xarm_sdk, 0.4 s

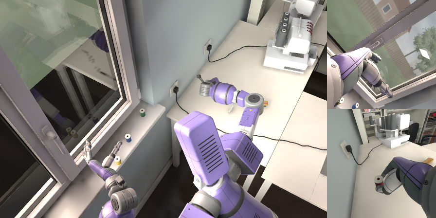R 464 -681 107, 54 -34 -77, -53 -85 1, 13, tips 15 26 124, 15 63 126, 7 44 67, -10 41 58. L 470 178 622, 47 -88 3, -88 -47 4, 96, tips 15 12 123, 21 -106 124, 4 -106 125, -13 -107 122. Camera -36 487 1557, 35 -47 -81, -84 -54 -4
right.set_servo_cartesian([463.5, -680.7, 107.5, 179.6, -39.3, -31.4])
right.set_gripper_position(111)
right.move_thumb(15.0, 25.9, 124.2)
right.move_index(15.2, 63.3, 125.6)
right.move_middle(6.6, 43.7, 66.9)
right.move_ring(-10.0, 40.6, 58.1)
left.set_servo_cartesian([470.3, 178.4, 622.1, 60.0, -87.1, 58.3])
left.set_gripper_position(850)
left.move_thumb(15.0, 12.0, 123.1)
left.move_index(21.1, -105.7, 124.2)
left.move_middle(4.0, -106.2, 125.3)
left.move_ring(-12.6, -106.9, 121.5)

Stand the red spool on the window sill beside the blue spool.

right.set_servo_cartesian([486.8, -600.9, 164.8, 179.9, -39.1, -18.2])
right.set_gripper_position(0)
right.move_thumb(17.0, 37.9, 121.2)
right.move_index(17.3, 52.4, 122.2)
right.move_middle(6.7, 43.7, 62.9)
right.move_ring(-10.0, 41.3, 56.9)
left.set_servo_cartesian([470.1, 178.5, 622.1, 60.0, -87.1, 58.3])
